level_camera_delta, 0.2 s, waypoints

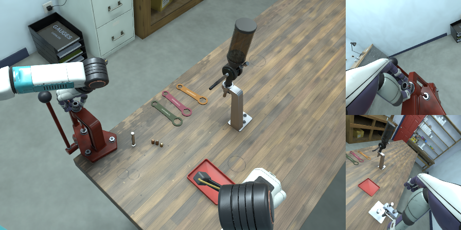R 196 648 248, 0 100 0, 68 0 73, 93, tips 15 -10 122, 21 103 119, 4 105 123, -13 105 119, -28 101 98. L -283 882 665, 0 100 0, 98 0 -20, 19, tips 14 -29 122, 21 -63 123, 4 -63 123, -12 -58 120, -28 -59 108. Camera 1085, 5 81 58, 100 -6 0

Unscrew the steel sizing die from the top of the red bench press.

R500500500 L500499500499501501486t501496499i500502500m500501500r500500500l500500500
